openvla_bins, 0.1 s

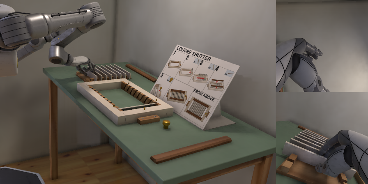R -292 -109 1879, 24 70 67, 84 -49 22, 19, tips 17 42 135, 26 78 136, 6 77 137, -11 43 72. L -379 -397 1877, 80 -36 -48, -44 19 -88, 104, tips 9 10 133, 25 -112 135, 6 -113 135, -11 -113 131. Base. Camera 577, 8 -94 -33

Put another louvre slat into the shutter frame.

128 128 128 128 128 128 45 128 128 128 128 128 128 128 128 128 128 128 128 128 128 128 128 128 128 255 128 128 128 128 128 128 128 128 128 128 128 128 128 128 128
